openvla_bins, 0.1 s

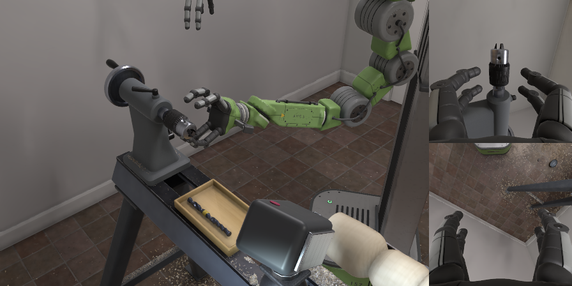R -49 -416 1448, 5 81 58, -29 57 -77, 126, tips 18 -74 147, 18 74 147, -18 74 147, -18 -74 147. L -57 -54 1003, -70 12 -71, 23 -90 -37, 68, tips 18 42 144, 18 -42 144, -18 -42 144, -18 42 144. Camera 1649, -4 -81 -58

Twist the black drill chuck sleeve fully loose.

128 128 128 128 128 128 255 128 128 128 128 128 128 128 128 128 128 128 128 125 129 125 128 128 128 126 128 125 123 128 132 122 128 132 122 128 124 122
